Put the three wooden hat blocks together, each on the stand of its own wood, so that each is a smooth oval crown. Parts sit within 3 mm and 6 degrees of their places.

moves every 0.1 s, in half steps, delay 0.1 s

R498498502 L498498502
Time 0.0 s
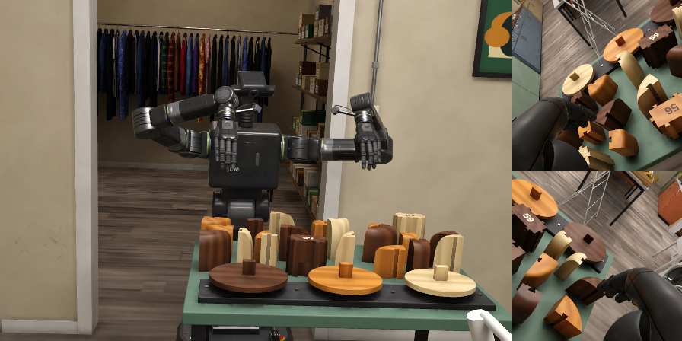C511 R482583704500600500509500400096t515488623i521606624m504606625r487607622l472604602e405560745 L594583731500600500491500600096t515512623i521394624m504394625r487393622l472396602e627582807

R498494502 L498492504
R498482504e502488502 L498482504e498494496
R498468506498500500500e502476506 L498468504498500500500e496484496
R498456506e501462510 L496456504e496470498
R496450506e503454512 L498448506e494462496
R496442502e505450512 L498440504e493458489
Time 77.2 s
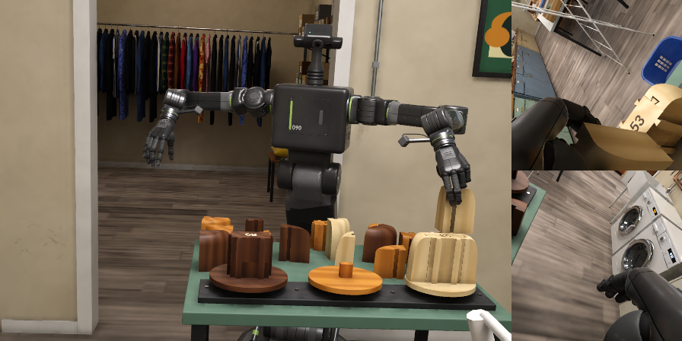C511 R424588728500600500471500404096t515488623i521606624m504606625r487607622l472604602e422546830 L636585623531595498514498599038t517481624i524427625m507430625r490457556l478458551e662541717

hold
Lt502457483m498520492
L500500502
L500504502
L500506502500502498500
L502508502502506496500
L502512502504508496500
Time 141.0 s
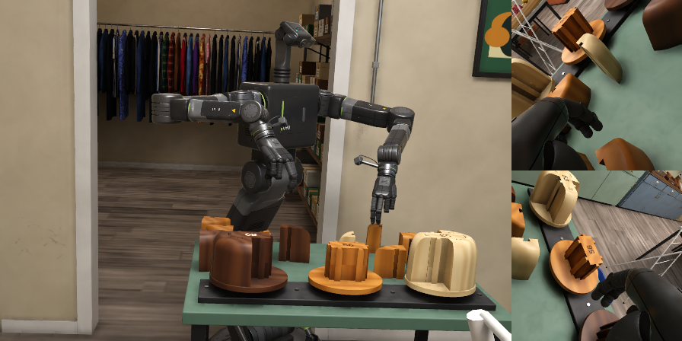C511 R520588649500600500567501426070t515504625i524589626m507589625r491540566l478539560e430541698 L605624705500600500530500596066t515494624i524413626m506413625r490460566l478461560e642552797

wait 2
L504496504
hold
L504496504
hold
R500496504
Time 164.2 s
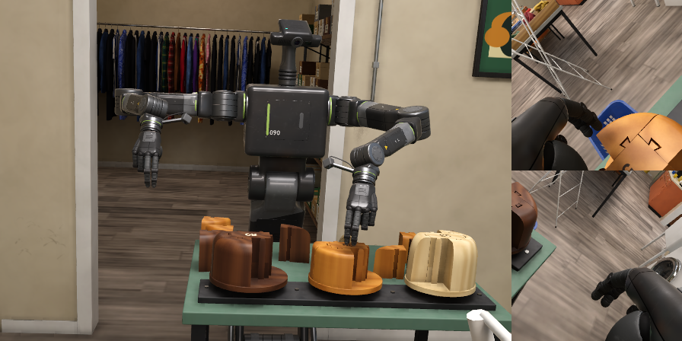C511 R428588649500600501504501400070t515504625i524589626m507589625r491540566l478539560e391542744 L568609606497600498525502597067t515494625i524412626m506412626r490460566l478461559e623542687

L566498589502540500500t500497500i500501500m500502500r499500500l501500500
L566500589502542498500t500502500i500499500m500499500
L566500587502542498500m500498500r500500501l500500501
L568500587500542500500
L566502587502540500500
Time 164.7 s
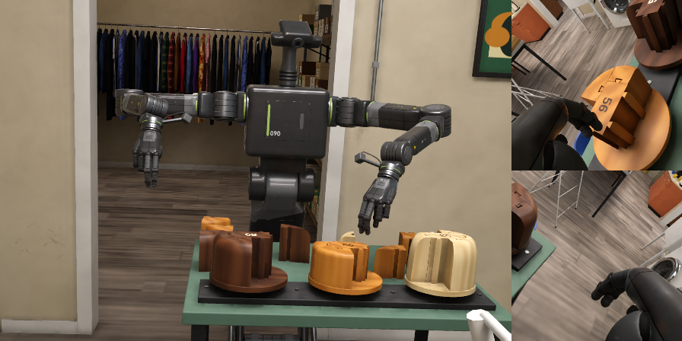C511 R428588649500600501504501400070t515504625i524589626m507589625r491540566l478539560e391542744 L584608627498600499557502582066t515493625i524413626m506413625r490460566l479461560e645541704

L568504589502542500500e553510578
L568506589502542498500e548506582
L566506587500542500500e541504577
L568508589500542500500
L568508587502542500500
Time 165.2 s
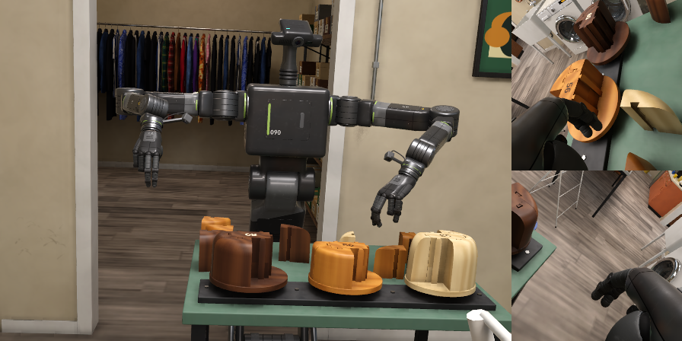C511 R429588650500600501504501400070t515504625i524589626m507589625r491540566l478539560e391541744 L599610647499600500580501560066t515494625i524413626m506412625r490460566l479461560e658543724

L568510587502542498500
L566514587500540498500
L566518587500540500500
L566522587502542500500
L564530583502540498500
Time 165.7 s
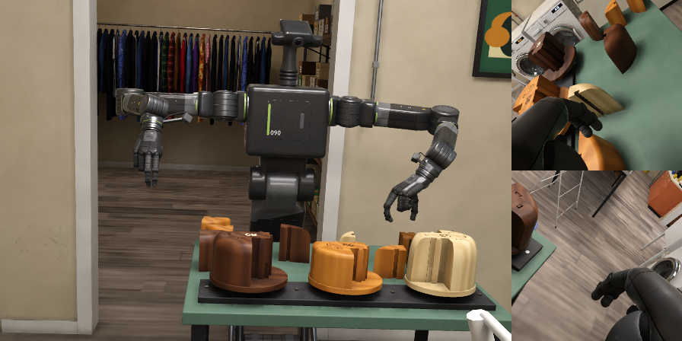C511 R429588650500600500504500400070t515504625i524589626m507589625r491540566l478539560e391542744 L617613671499600499597501526066t515494625i524413626m506412625r490460566l479461560e664545743

L559540576500536498500
L544542555500526500500
L528540532502516500500
L511528513
hold
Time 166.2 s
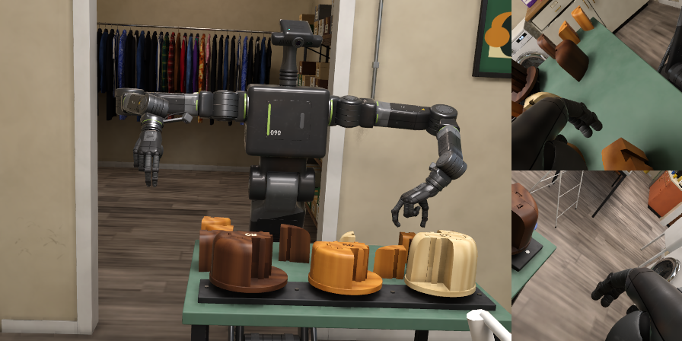C511 R429588650500600500504500400070t515504625i524589626m507589625r491540566l478539560e391542744 L627622685500600499600500503066t515494625i524413626m506412625r490460566l479461560e666545752

L500502500
hold
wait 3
L498500498
L498500496
hold
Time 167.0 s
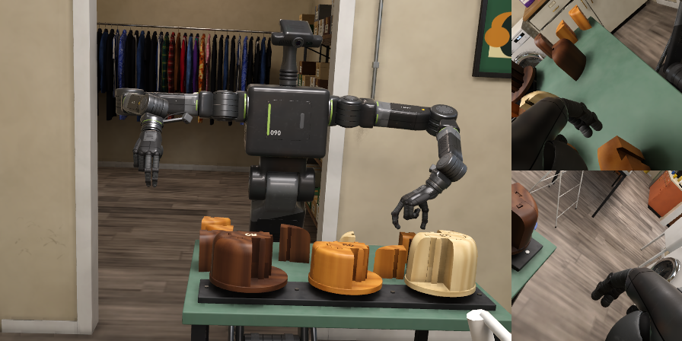C511 R429588650500600500504500400070t515504625i524589626m507589625r491540566l478539560e391542744 L628623685500600500600500503066t515494625i524413626m506412625r490460566l479461560e666546751

hold
L500500500500502500500
hold
L500502500
L500518500
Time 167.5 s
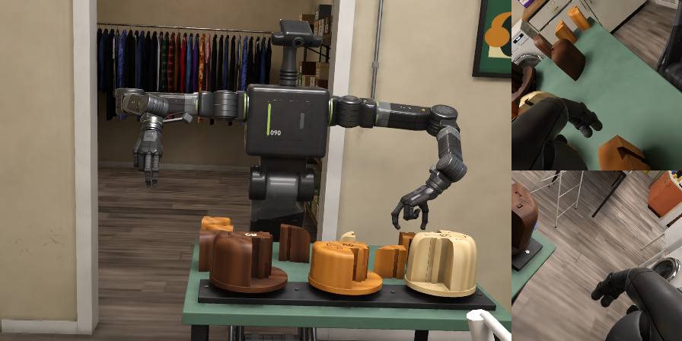C511 R429588650500600500504500400070t515504625i524589626m507589625r491540566l478539560e391542744 L628624685500600500600500502066t515494625i524413626m506412625r490460566l479461560e665546751

L498536502t500497500i500502500m500503500
L498548502t500495500i500504500m500505500
L500548502i500504500
L500536500t500496500i500504500m500505500
L500522500t500496500i500504500m500505500
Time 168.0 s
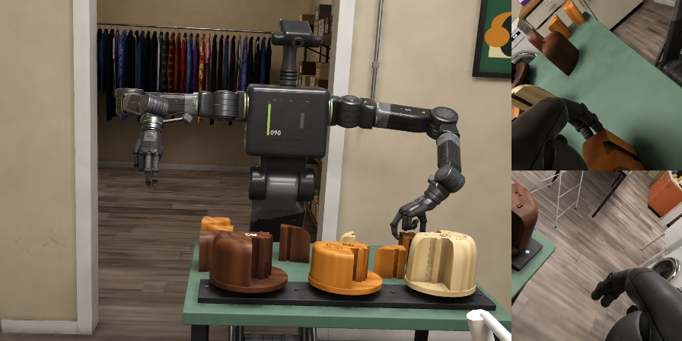C511 R429588650500600500504500400070t515504625i524589626m507589625r491540566l478539560e391542744 L628632685500600500600500502059t515490625i524416626m506417625r490460566l479461560e665548748

L500510500t500496500i500505500m500505500
Lt500496500i500505500m500505500
Lt500496500i500505500m500505500
Lt500496500i500505500m500501500
Lt500496500i500506500m500499500
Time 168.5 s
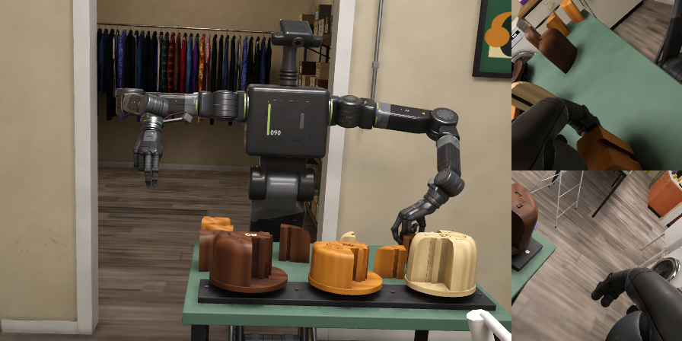C511 R429588650500600500504500400070t515504625i524589626m507589625r491540566l478539560e391542744 L628636685500600500600500502046t515484625i524423626m506424625r490460566l479461560e665549746

Lt500500499i500501500m500501500
Lt501483497i499509498m500509498r500500498l500500499
Lt503467491i498516496m500517495r500500497l500500497
Lt504457485i498522494m499521493l501500497
Lr500500497
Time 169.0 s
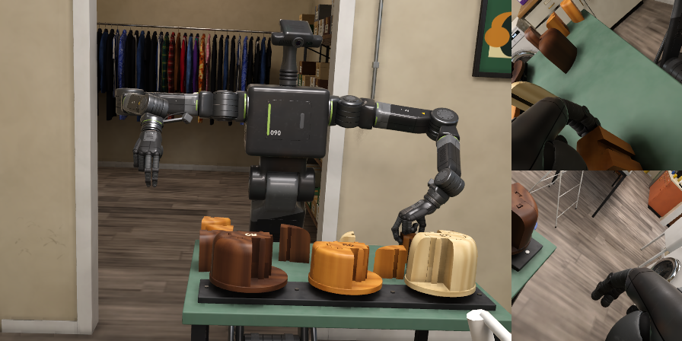C511 R429588650500600500504500400070t515504625i524589626m507589625r491540566l478539560e391542744 L628636685500600500600500502042t515482624i524426625m506426625r490460564l479461558e665549746

Lt504457484i498523494m499522493r500500497l501499498
L498486498l501500498
L494464494500496500500m500522492r500500497l500500498
L489436481500490500500l500500498
L480414469500480500500
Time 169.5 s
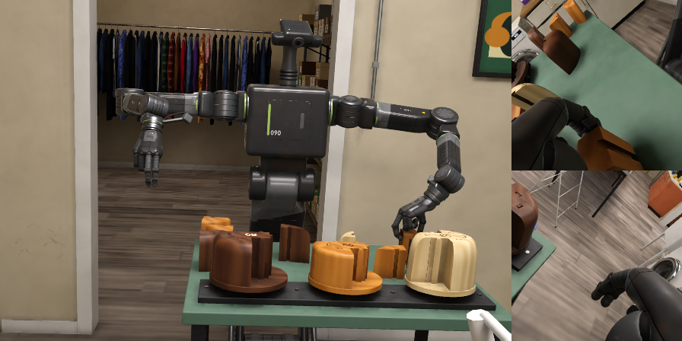C511 R429588650500600500504500400070t515504625i524589626m507589625r491540566l478539560e391542744 L627631684500600500600500503041t515482624i525426625m507426625r490460560l479460555e665548747

L473402454500472500500r500499497l500499498
L467402450500468500500e502482498
L466410443500466500500e501482486
L462416437498464500500r499499499l500499499
L460428437500462500500
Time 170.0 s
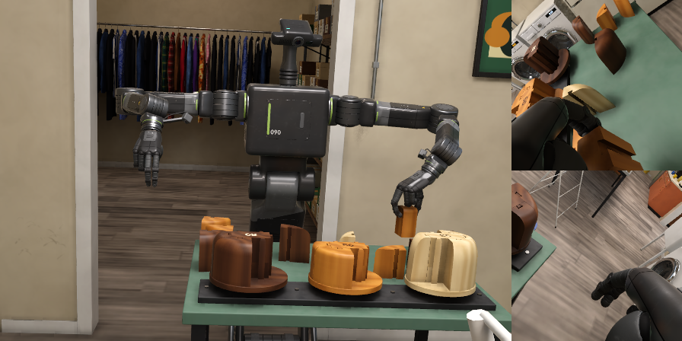C511 R429588650500600500504500400070t515504625i524589626m507589625r491540566l478539560e391541744 L620608672500600500596500528041t515482624i525426625m507426625r490459557l479459552e665544748

L460436437500460500500
L460446437500460500500t506457484r500499499l500499499
L460452435498460500500
L460460437498462500500
L460466435498460500500
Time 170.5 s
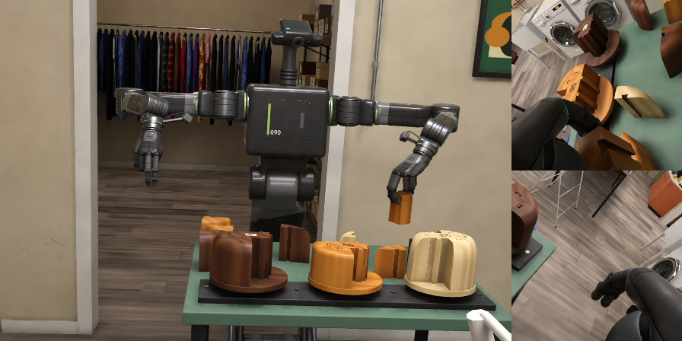C511 R429588650500600500504500400070t515504625i524589626m507589625r491540566l478539560e391541744 L611595658501600500583499556041t516482624i525426625m507426625r490458556l478458551e664542739

L460474435498460500500
L460480437498460500500e478482444
L460484437498460500500e472478438
L462488437500460498500
L460492437500460498500
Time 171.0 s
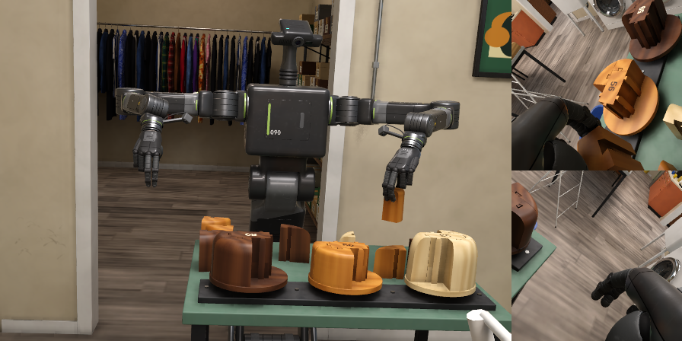C511 R429588650500600500504500400070t515504625i524589626m507589625r491540566l478539560e391541744 L600589640501600499557500583041t516482624i525426625m507426625r490458556l478458551e659538725

L460496439498460500500
L460498439498462500500
L462500437498460500500
L462502437500460498500
L462504437500460498500
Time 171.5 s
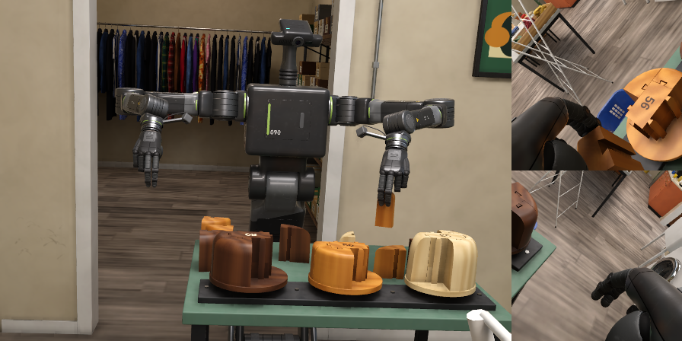C511 R428588649500600501504501400070t515504625i524589626m507589625r491540566l478539560e391541744 L590589623502600500525500597041t516482624i525426625m507426625r490458556l478458551e648535709

L464508441498462500500e438492439
L466514445498464500500
L475520460498474500500
L487528481500486500500
L500524496
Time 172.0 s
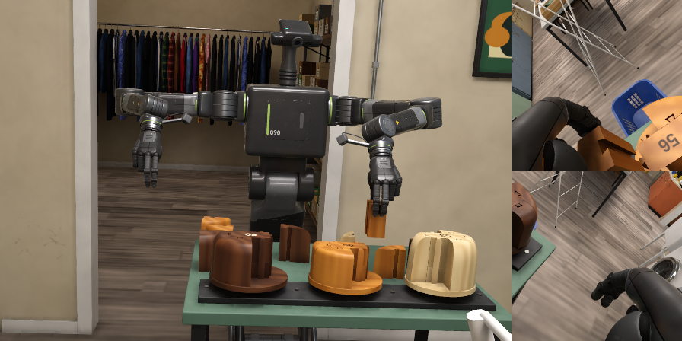C511 R428588649500600501504501400070t515504625i524589626m507589625r491540566l478539560e391542744 L582592610503600501499499600041t516482624i525426625m507426625r490458556l478458551e634535694

L504512502
hold
hold
hold
hold
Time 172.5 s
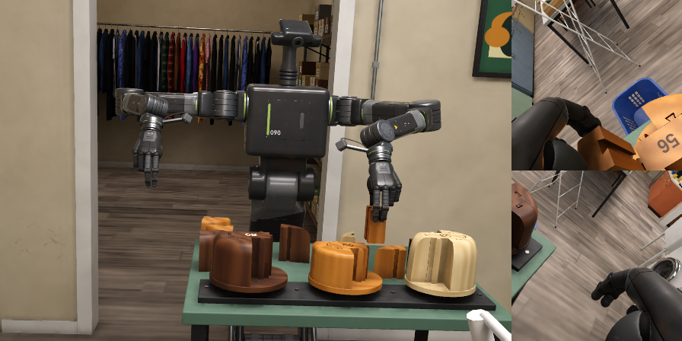C511 R428588649500600500504500400070t515504625i524589626m507589625r491540566l478539560e391542744 L582596610503600501497499600041t516482624i525426625m507426625r490458556l478458551e633536693

hold
L504496504
L504496506
hold
hold
hold
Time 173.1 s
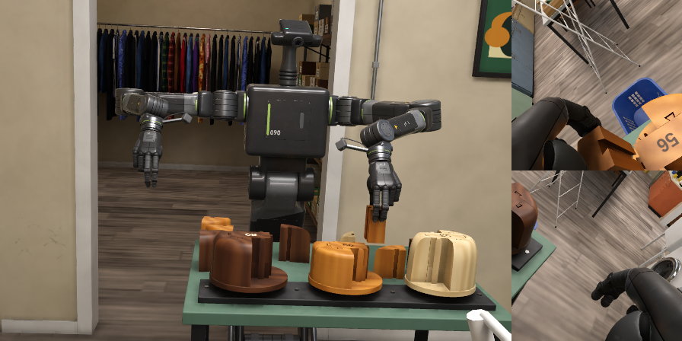C511 R428588649500600501504501400070t515504625i524589626m507589625r491540566l478539560e391542744 L582595610503600501497500600041t516482624i525426625m507426625r490458556l478458551e633536693

hold
L502502502500500498500
L504506500500500496500
L504510500
L504510500
L502510502
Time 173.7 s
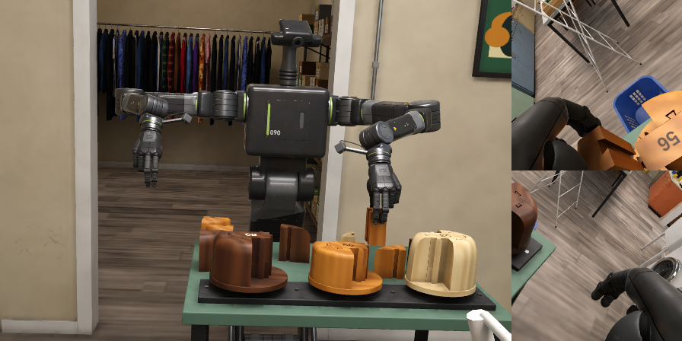C511 R428588649500600501504501400070t515504625i524589626m507589625r491540566l478539560e391542744 L582597610505600501497499600041t516482624i525426625m507426625r490458556l478458551e632537693

L502508502
L502506502
L502504502
L502504502
L502506502
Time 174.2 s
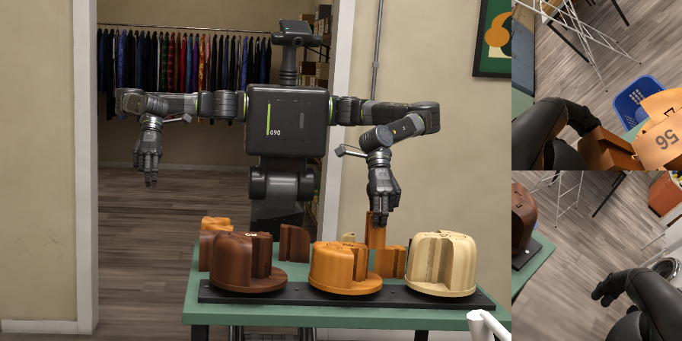C511 R428588649500600501504501400070t515504625i524589626m507589625r491540566l478539560e391542744 L582600610505600501497499600041t516482624i525426625m507426625r490458556l478458551e632538693

L502508502
L502508502
L502506502
hold
hold
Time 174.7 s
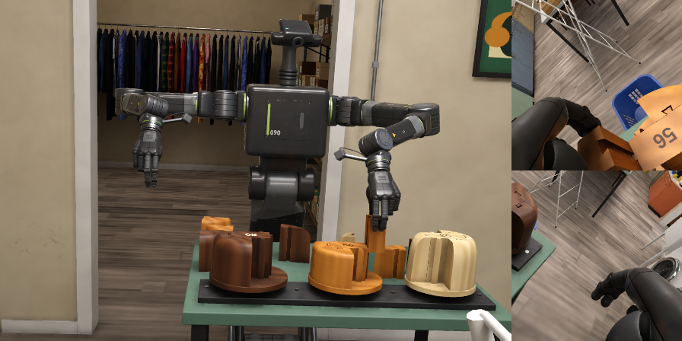C511 R428588649500600501504501400070t515504625i524589626m507589625r491540566l478539560e391542744 L582602610505600501497499600041t516482624i525426625m507426625r490458556l478458551e632539692

hold
L504514502
L504532502500500502500
L504554502e496520498
L504564502500500504500
L504564502
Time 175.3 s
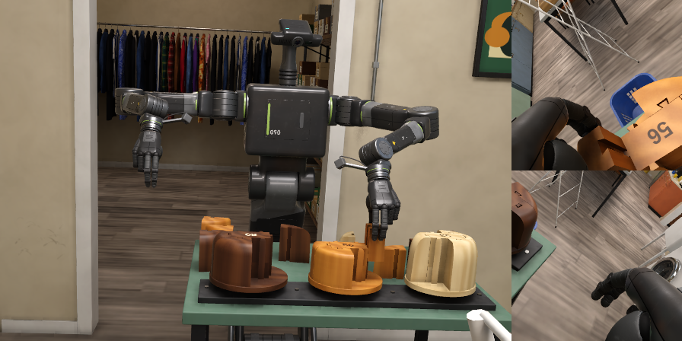C511 R428588649500600501504501400070t515504625i524589626m507589625r491540566l478539560e391541744 L583608610504600501497499600041t516482624i525426625m507426625r490458556l478458551e632542692

L504560504t503466489i497517496m499516494r500499500
L504540502498500500500t501488498i499506499m500506498r500499500
L504526502t500501500i500499500m500499500r500501500
L502510502t500501500i501499500r500501500
Lt500501500i500498500m500498500
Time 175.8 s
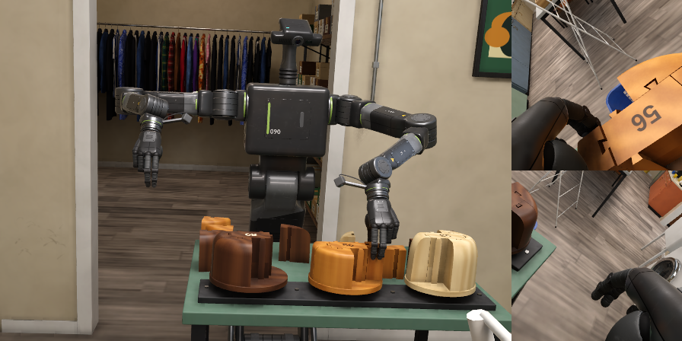C511 R428588649500600501504501400070t515504625i524589626m507589625r491540566l478539560e391541744 L583621610503600501497500600044t517484625i525425625m507425625r490458556l478458551e630549692

Lt500501500i500498500m500498500
Lt500505500i500495500m500494500r500500501l500501501
Lt499510499i500490500m500490500r500502503
Lt499507500i499492500m499492500r500501506l500501504
Lt499503500i499496500m499496500l501502506
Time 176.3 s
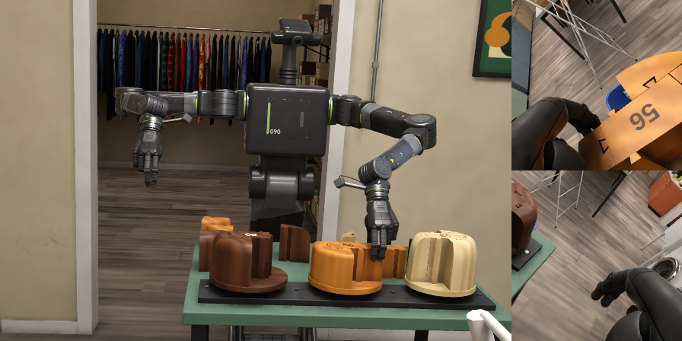C511 R428588649500600501504501400070t515504625i524589626m507589625r491540566l478539560e391541744 L583622610503600501497500600059t516491624i525417626m507417625r490459558l478459552e630549692

Lr500500503
L502484502r500500502l500500503
L502462502t499499500r500500502l500500502
L509436513r500500502e516464507
Re500506500 L520416529500498500500r500500502l501501502e535452522
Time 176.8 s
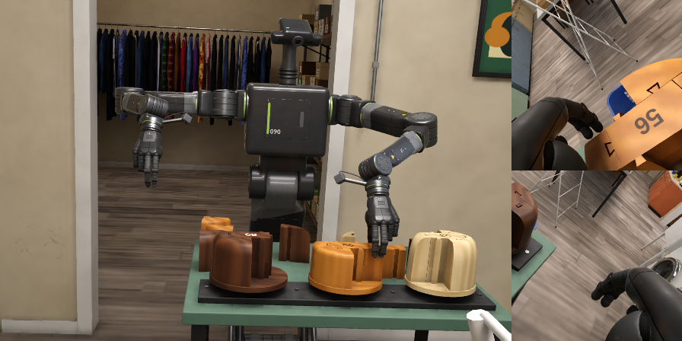C511 R428588649500600501504501400070t515504625i524589626m507589625r491540566l478539560e391541744 L583617610503600500496500600062t515492624i524415626m506415625r490460563l478460558e631548692

L534420555t500503500i500496500m500496500r500500502e555456542
L548452582500496502500r500500502e572478561
L559484596500496502500m500497500e577492574
L565516601500494502500e572506581
L561538597500494502500e562516581
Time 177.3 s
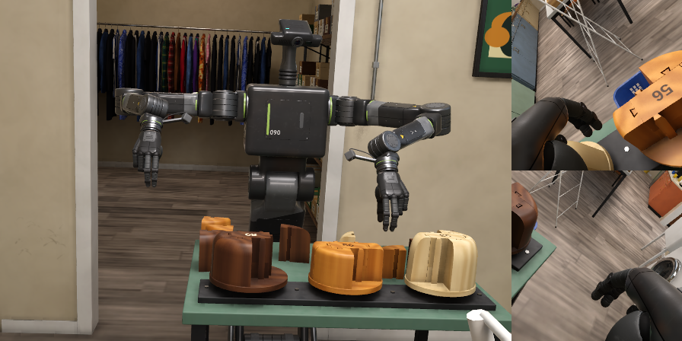C511 R428588650500600500504501400070t515504625i524589626m507589625r491540566l478539560e391541744 L593605626502600499494501600068t515494624i524411626m506411625r490460566l479461560e645540704

L558552592500496502500e554522580
L552558586500496502500e547524577
L547560577500496502500e539518571
L538556563
L522542534
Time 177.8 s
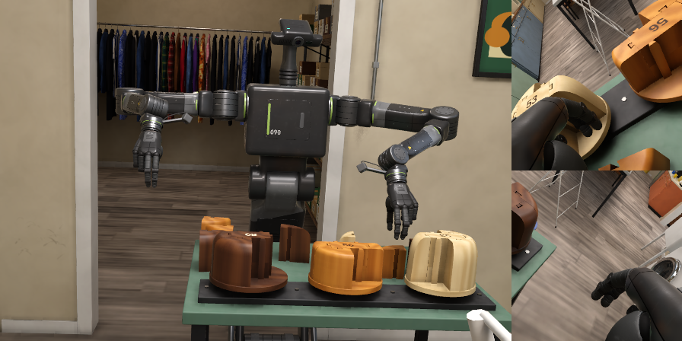C511 R429588650500600501504501400070t515504625i524589626m507589625r491540566l478539560e391541744 L606618648501600498490502599068t515495624i524411626m506411625r490460566l479461560e658545723

L509528515
L502514502
hold
hold
hold
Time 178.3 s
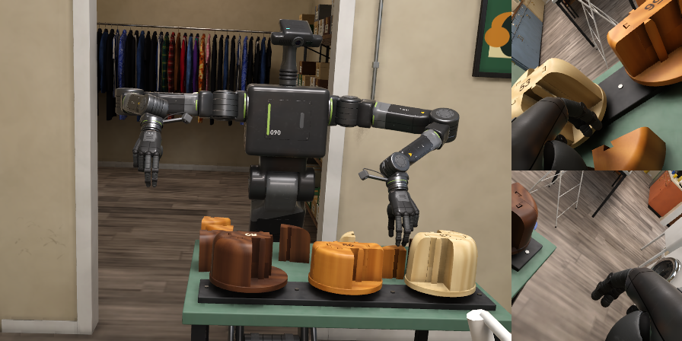C511 R428588649500600501504501400070t515504625i524589626m507589625r491540566l478539560e391541744 L608624651501600499490501599068t515495624i524411626m506411625r490460566l479461560e659547727

L500514500
L500530500t500498500i500502500m500503500
L500542500t500495500i500504500m500505500
L500542500500500502500i500504500m500505500
L500534500t500496500i500504500m500505500
L502522500t500496500i500505500m500505500
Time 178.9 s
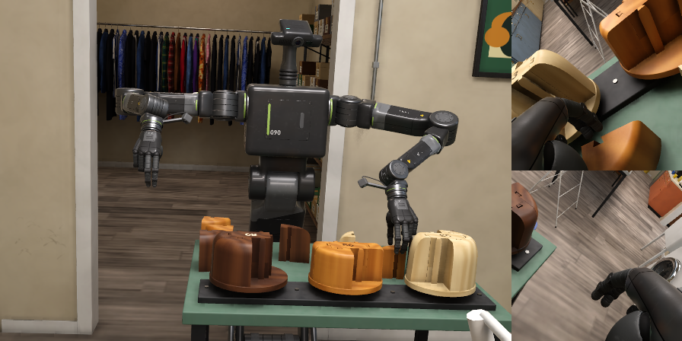C511 R428588650500600500504500400070t515504625i524589626m507589625r491540566l478539560e391541744 L608631651500600499490501599061t515491624i524415626m506415625r490460566l479461560e658550725

L500510500t500496500m500505500
Lt500496500i500505500m500505500
Lt500496500i500505500m500505500
Lt500496500i500505500m500501500
Lt500501500i500505500
